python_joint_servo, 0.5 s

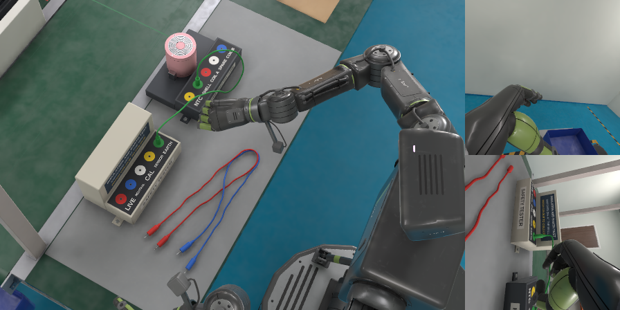R joints 48 50 -60 115 19 -53 7, 558 -181 101, 62 -29 -73, 59 79 19, 10, tips 17 29 106, 17 65 108, 7 43 75, -10 40 66, -21 39 60. L joints -8 108 41 122 55 -94 141, 453 444 465, 86 5 -51, 1 -100 -8, 96, tips 15 12 123, 21 -106 124, 4 -106 125, -13 -107 122, -28 -104 102. Torso joints 349. Base. Camera 216 529 1546, 15 -40 -90, -90 -42 3
right.servo_j([0.845, 0.871, -1.053, 2.012, 0.324, -0.918, 0.122])
right.gripper.move(0.010)
right.move_thumb(0.017, 0.029, 0.106)
right.move_index(0.017, 0.065, 0.108)
right.move_middle(0.007, 0.043, 0.075)
right.move_ring(-0.010, 0.040, 0.066)
right.move_little(-0.021, 0.039, 0.060)
left.servo_j([-0.141, 1.892, 0.724, 2.134, 0.956, -1.649, 2.463])
left.gripper.move(0.096)
left.move_thumb(0.015, 0.012, 0.123)
left.move_index(0.021, -0.106, 0.124)
left.move_middle(0.004, -0.106, 0.125)
left.move_ring(-0.013, -0.107, 0.122)
left.move_little(-0.028, -0.104, 0.102)
torso.move(0.349)
base.move(0.000, 0.000, 0.000)

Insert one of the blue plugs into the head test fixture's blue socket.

right.servo_j([0.902, 0.701, -0.989, 2.044, 0.522, -1.218, 0.321])
right.gripper.move(0.011)
right.move_thumb(0.017, 0.028, 0.106)
right.move_little(-0.021, 0.040, 0.059)
